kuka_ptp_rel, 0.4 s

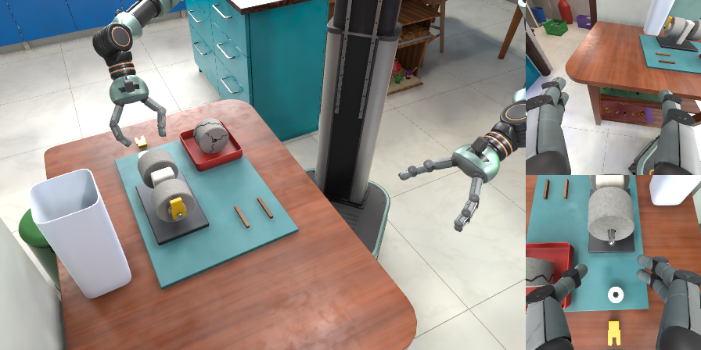R joints -7 51 91 81 -60 30, 486 -401 115, 41 44 -80, 77 -64 4, 69, tips 0 -46 144, 12 40 144, -12 41 144. L joints -27 40 106 99 -29 20, 448 274 119, 70 -56 -44, -61 -79 5, 126, tips 0 75 145, 12 -74 147, -12 -74 147. Torso joints 768. Base. Camera 1097 188 731, -66 -29 -69, -38 92 -3

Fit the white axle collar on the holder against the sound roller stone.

R: PTP_REL {A1 4.78, A2 -3.74, A3 1.05, A4 -16.31, A5 -13.45, A6 7.81}
R: GRIP(64.5)
R: SET_thumb({thumb_x 0.0, thumb_y 2.6, thumb_z -5.1})
R: SET_index({index_x 0.0, index_y 3.0, index_z -3.3})
R: SET_middle({middle_x 0.0, middle_y 2.5, middle_z -4.0})
